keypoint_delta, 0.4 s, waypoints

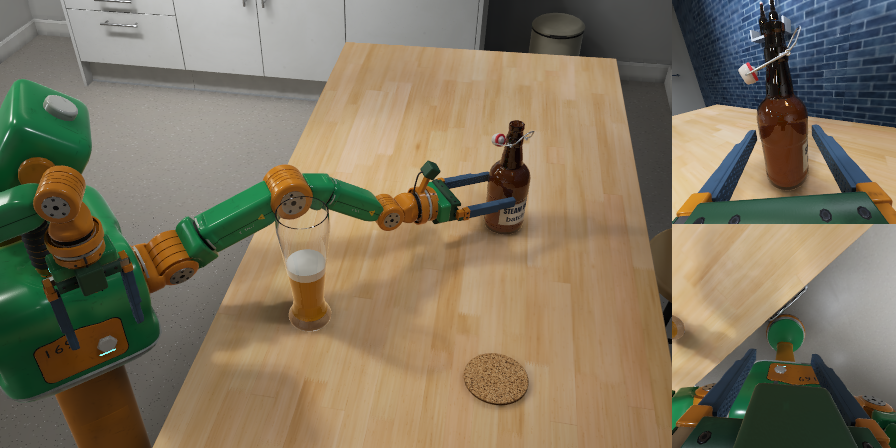R -344 723 683, 0 100 0, -85 0 -52, 80. L 276 816 1102, 94 6 35, 35 -1 -94, 80. Camera 1828, -2 63 78, 100 3 0

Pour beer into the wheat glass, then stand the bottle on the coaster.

R500500500 L506500505500502499500502499
